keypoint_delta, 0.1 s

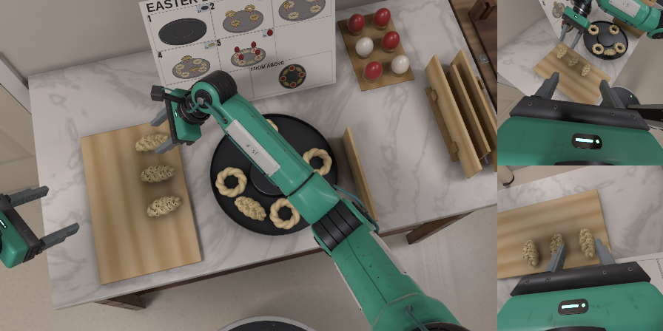R -214 1063 425, -65 74 -15, -21 1 98, 57. L -351 873 207, 54 68 50, 68 0 -74, 81. Base. Camera 1149, -1 95 32, 100 1 0

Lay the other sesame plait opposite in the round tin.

R485502512505502495498501493 L500500500 B500500500
